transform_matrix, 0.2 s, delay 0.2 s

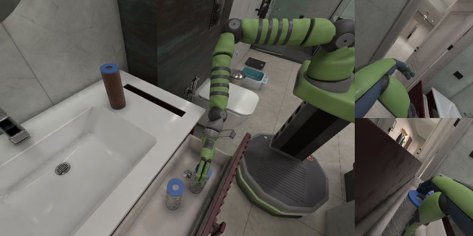R 647 -459 716, 41 7 -91, 89 16 42, 64, tips 15 0 147, 23 80 144, 6 78 144. L 529 6 1168, 39 -86 -31, -91 -41 -2, 118, tips 15 27 141, 23 -110 144, 6 -110 144. Camera 976 -419 1359, -60 -32 -73, -54 84 7
right matrix: -0.174 0.894 0.412 0.647 0.985 0.158 0.072 -0.459 0.000 0.418 -0.908 0.716; gripper: 0.064; thumb: 0.015 0.000 0.147; index: 0.023 0.080 0.144; middle: 0.006 0.078 0.144
left matrix: 0.112 -0.913 0.392 0.529 -0.294 -0.408 -0.864 0.006 0.949 -0.019 -0.315 1.168; gripper: 0.118; thumb: 0.015 0.027 0.141; index: 0.023 -0.110 0.144; middle: 0.006 -0.110 0.144

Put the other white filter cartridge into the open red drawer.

right matrix: -0.173 0.895 0.412 0.647 0.985 0.157 0.072 -0.459 0.000 0.418 -0.908 0.712; gripper: 0.049; thumb: 0.016 0.020 0.149; index: 0.021 0.063 0.140; middle: 0.006 0.070 0.141
left matrix: 0.111 -0.913 0.392 0.529 -0.294 -0.408 -0.865 0.006 0.949 -0.019 -0.313 1.168
